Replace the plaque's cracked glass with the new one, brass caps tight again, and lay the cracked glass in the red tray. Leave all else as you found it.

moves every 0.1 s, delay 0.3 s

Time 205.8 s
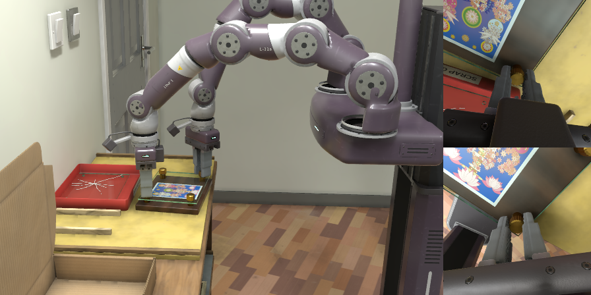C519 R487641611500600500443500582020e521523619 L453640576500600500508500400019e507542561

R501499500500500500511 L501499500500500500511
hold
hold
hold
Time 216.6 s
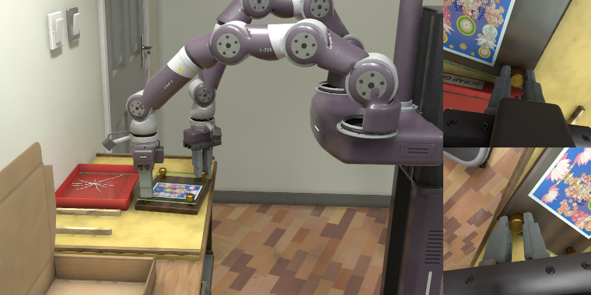C519 R487641611500600500418500443020e521523619 L453641576501600500503500400020e507542561

R501500500501550501500
R500499500501549500500
R500499500500549500500
R500499500500546501500
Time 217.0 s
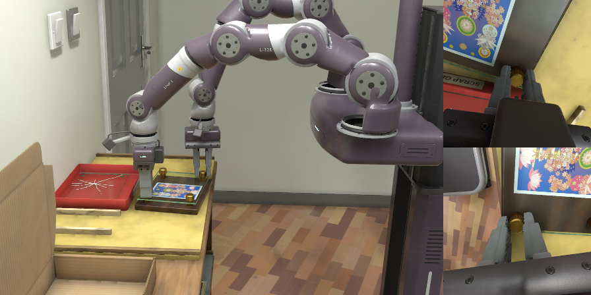C519 R487641611500600500400500501021e521523619 L453641576501600500503500400020e507543561

R500499500500530501500
R500499500500512500500
hold
hold
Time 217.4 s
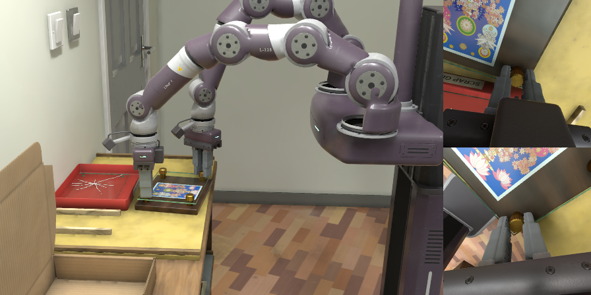C519 R487641611500600500424500566021e521523619 L453641576501600500503500400020e507543561

R500499500500512501500
R500499500500521501500
R500499500501516500500
hold
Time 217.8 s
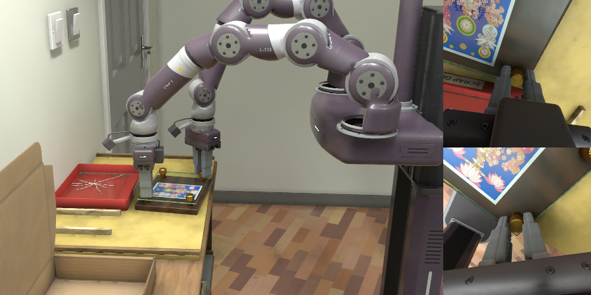C519 R487641611500600500432500573020e521523619 L453641576501600500503500400020e507543561

hold
hold
R500499500500506501500 L501499499500506500500
R500499500500510501500 L501499499500511500500
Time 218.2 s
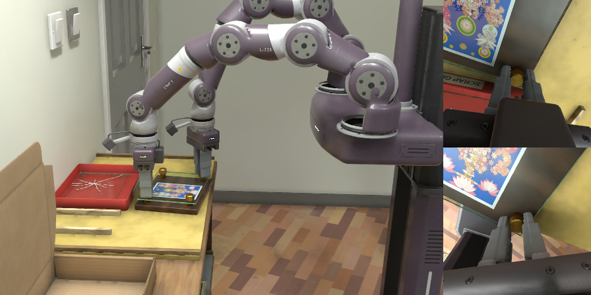C519 R487641611501600501448500585020e521523619 L453641576500600500503500400020e507543561

R500499501500508500500 L501499500500509500500
hold
hold
R501499500500500501521 L501499500500501501520
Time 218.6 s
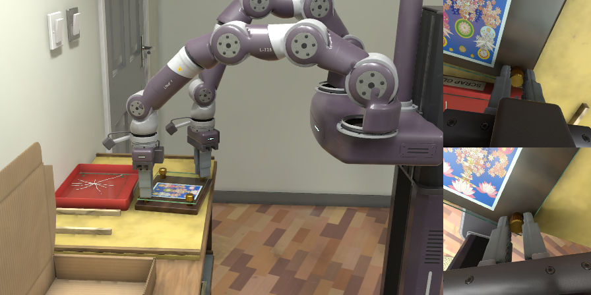C519 R487641611500600500453500588020e521523619 L453641576501600501498501400020e507543561

hold
hold
hold
R501497500 L501497499
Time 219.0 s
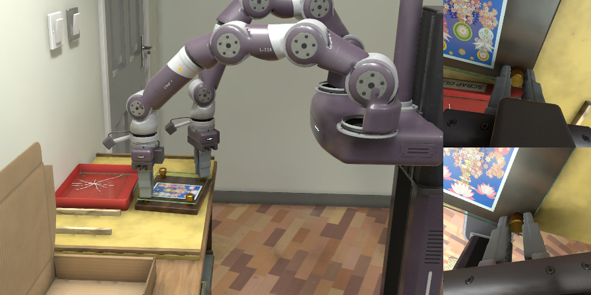C519 R487641611500600500457500590021e521523619 L453641576500600500493500400021e507542561

R501486500 L501485499
R501472501500500500506 L502471499500500500507
R503462502499500503500 L503461498500500503500
R506458504499500506511 L505457495501500506506
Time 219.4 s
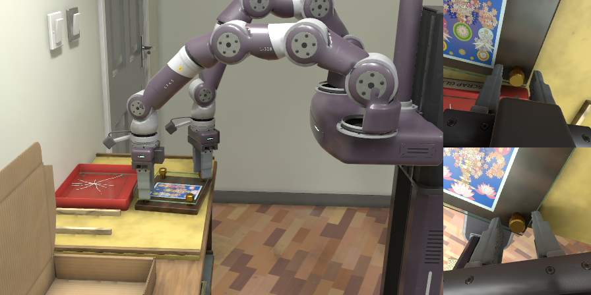C519 R487641611500600500457500590040e522523619 L453640576500600500492500400040e507542561

R512458509499500510500 L510457490503500510500
R515462512498500512507 L514462486503500512507
R516469512497500513500 L514469485503500513500
R513479511498500512500 L512478488503500511500
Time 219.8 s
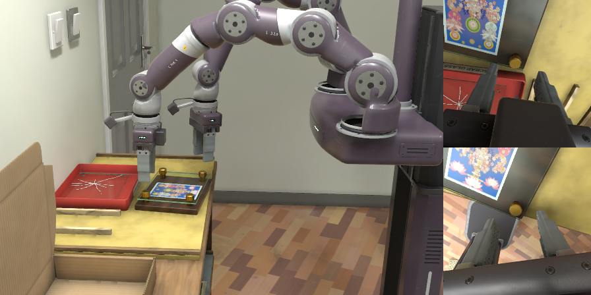C519 R488626612495600499457499590053e529511622 L454626575495600501492501400053e512528559

R507489507499500507500 L506488493502500507500
R502496503 L502496497
hold
hold
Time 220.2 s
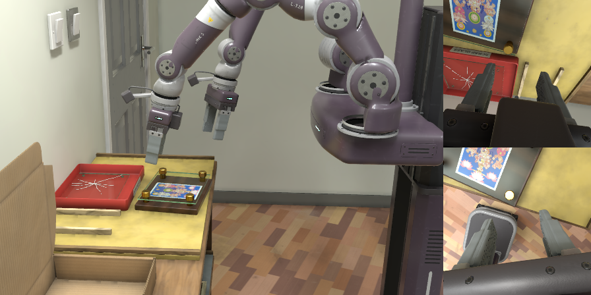C519 R494613617476597495458494590060e544498627 L460613569477597506491504400060e523511554

hold
hold
hold
hold
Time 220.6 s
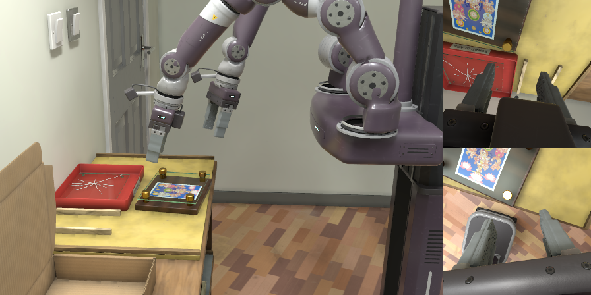C519 R494612618475597495458494590060e546498628 L459612568475597506492504400060e525510553

hold
hold
hold
hold
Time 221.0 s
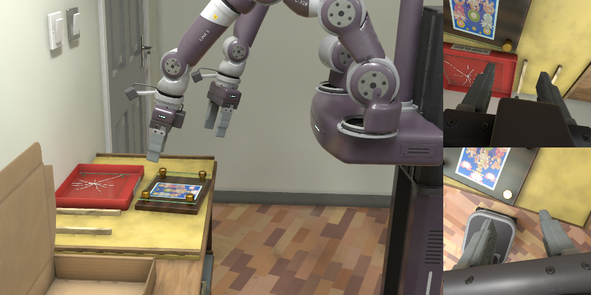C519 R494612618475597495458493590060e546498627 L460612569475597506491504400060e525510553

hold
hold
hold
hold
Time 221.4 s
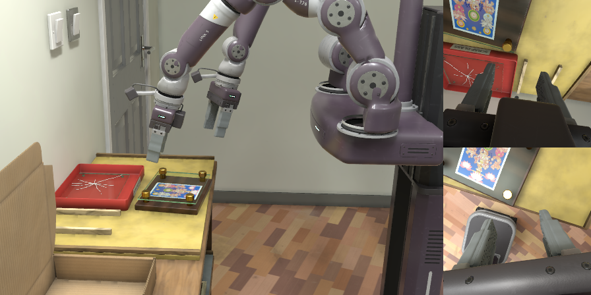C519 R494612618475597495458494590060e546498628 L460612569475597506492504400060e525510553

hold
hold
hold
hold
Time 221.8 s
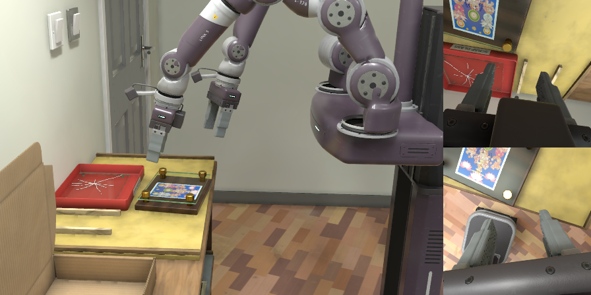C519 R494612618475597495458494590060e546498627 L460612569475597506492504400060e525510553

done
